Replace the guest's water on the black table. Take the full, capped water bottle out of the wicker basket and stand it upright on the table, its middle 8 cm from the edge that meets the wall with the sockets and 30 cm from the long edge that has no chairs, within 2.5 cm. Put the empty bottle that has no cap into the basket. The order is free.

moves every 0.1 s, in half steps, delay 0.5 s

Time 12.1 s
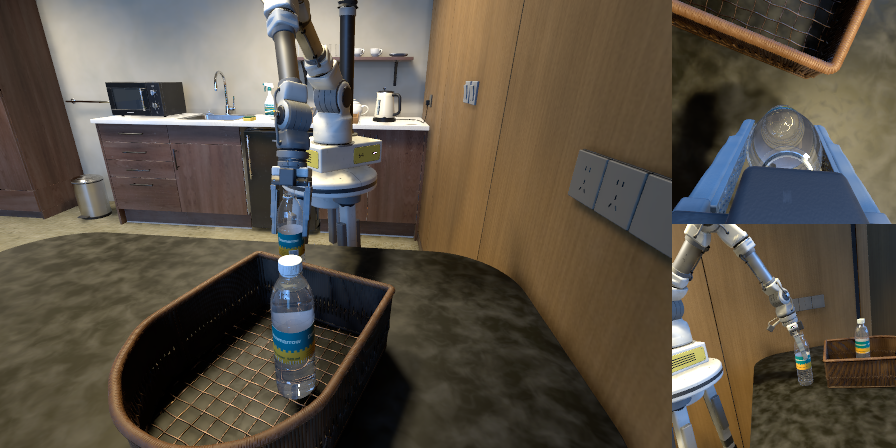C523 R471576429495597474402500518059e464449496

R491424446e494504501
R485456415e483530460
R481482395e478552433
R480496391e482562421
R480514391e488572418
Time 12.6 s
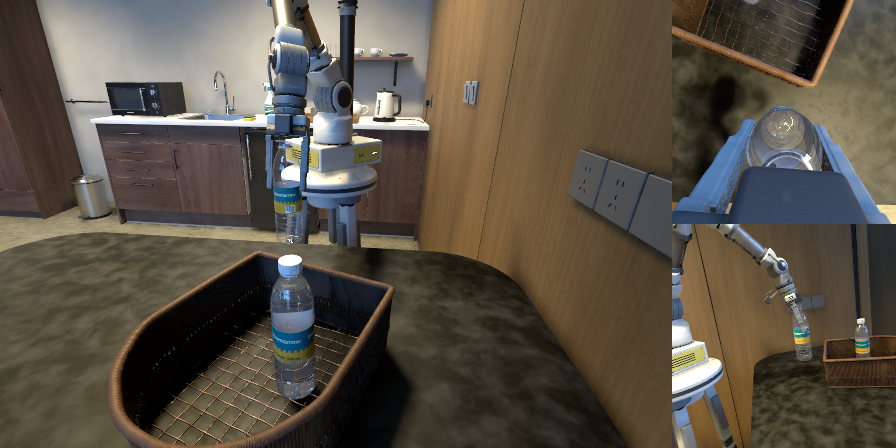C523 R470547425495597474402500518059e463439511

R481532399e494576419
R485564428e496572433
R492590455e497562447
R493604475e495556457
R496602483e496552465
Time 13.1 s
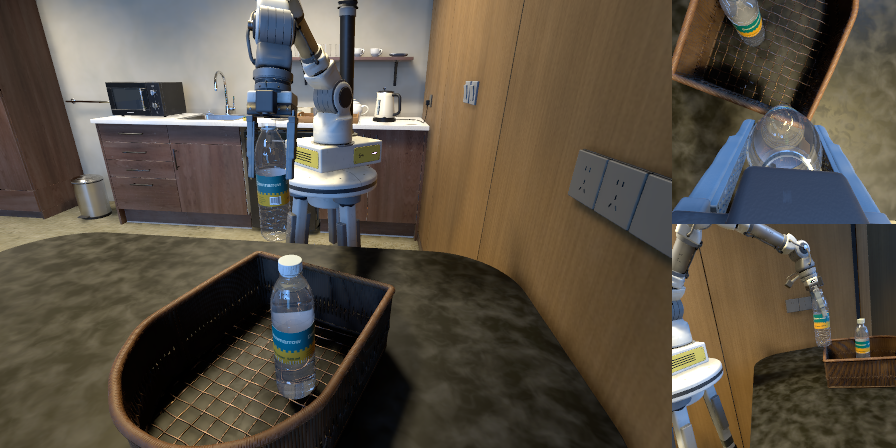C523 R466544400496597475402501518059e458452495

R499588490e500544472
R501570494e499536478
R498550498
R498534500
R500516500
